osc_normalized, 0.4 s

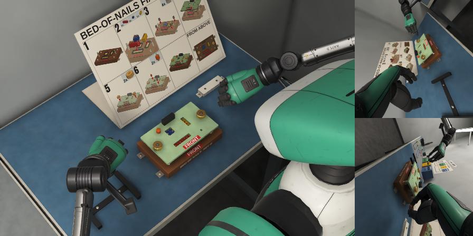R 421 -226 67, 59 6 -81, 11 98 15, 2, tips 15 34 124, 16 57 125, 7 45 63, -10 42 56, -22 42 51. L 462 164 140, 44 1 -90, -17 98 -7, 46, tips 15 -17 124, 24 -78 126, 6 -78 126, -10 -40 66, -22 -39 60. Camera -102 498 1156, 42 -43 -80, -73 -68 -1

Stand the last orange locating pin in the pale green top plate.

[-0.013, 0.153, 0.087, 0.160, 0.377, -0.186, 1.00, 0.000, 0.000, 0.000, 0.000, 0.000, 0.000, 0.000, 0.000, 0.000, 0.000, 0.000, 0.000, 0.000, 0.000, 0.000, 0.000, 0.001, 0.000, 0.000, 0.000, 0.000, 0.04, 0.000, 0.000, 0.000, 0.000, 0.000, 0.000, 0.000, 0.000, 0.000, 0.000, 0.000, 0.000, 0.000, 0.000, 0.000]
